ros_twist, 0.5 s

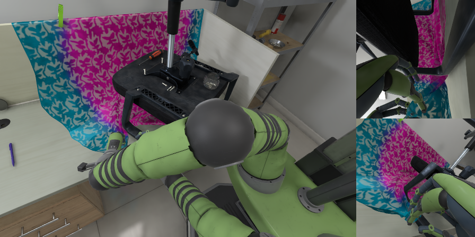R 512 -537 139, -19 -37 -91, -43 -80 42, 2, tips 13 18 147, 22 36 141, 4 35 141. L 444 -527 115, 64 -72 -26, 63 69 -36, 55, tips 15 -6 146, 23 -76 144, 6 -76 144. Camera 537 -124 785, -39 -52 -76, -87 49 11

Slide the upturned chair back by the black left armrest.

right_twist: {linear: {x: 0.000, y: 0.000, z: 0.000}, angular: {x: 0.00, y: 0.00, z: 0.00}}
right_gripper: {position: 0.000}
right_thumb: {thumb_x: 0.000, thumb_y: 0.000, thumb_z: 0.000}
right_index: {index_x: 0.000, index_y: 0.000, index_z: 0.000}
right_middle: {middle_x: 0.000, middle_y: 0.000, middle_z: 0.000}
left_twist: {linear: {x: 0.000, y: 0.002, z: 0.001}, angular: {x: 0.01, y: 0.00, z: 0.00}}
left_gripper: {position: 0.055}
left_thumb: {thumb_x: 0.000, thumb_y: 0.000, thumb_z: 0.000}
left_index: {index_x: 0.000, index_y: 0.000, index_z: 0.000}
left_middle: {middle_x: 0.000, middle_y: 0.000, middle_z: 0.000}
